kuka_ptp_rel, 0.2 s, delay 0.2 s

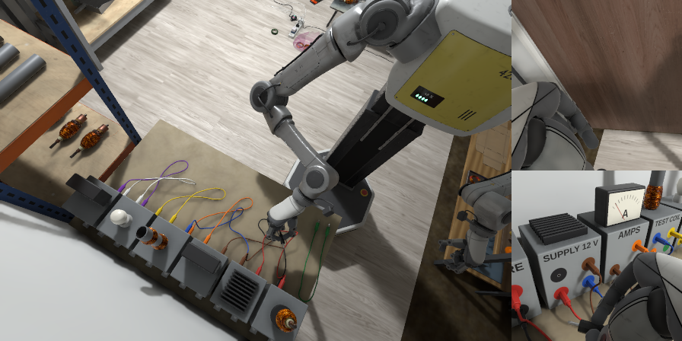R joints 15 37 -53 117 -12 -84 125, 562 -185 903, 40 34 -85, 63 -77 -1, 0, tips 18 40 122, 19 61 123, 7 48 68, -11 46 60. L joints -28 45 -33 133 -19 -67 91, 328 330 848, 12 -17 -98, -82 -58 0, 13, tips 16 -30 122, 18 -71 124, 7 -47 80, -11 -43 71. Torso joints 841. Base. Camera 739 -255 1720, -38 -13 -92, -48 87 8

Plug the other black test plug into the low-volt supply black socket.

R: PTP_REL {A1 2.28, A2 -6.10, A3 2.33, A4 -6.56, A5 -2.21, A6 -7.49, A7 5.14}
L: PTP_REL {A1 -0.03, A2 -0.02, A3 -0.01, A4 -0.05, A5 -0.05, A6 0.06, A7 0.02}
L: GRIP(13.4)
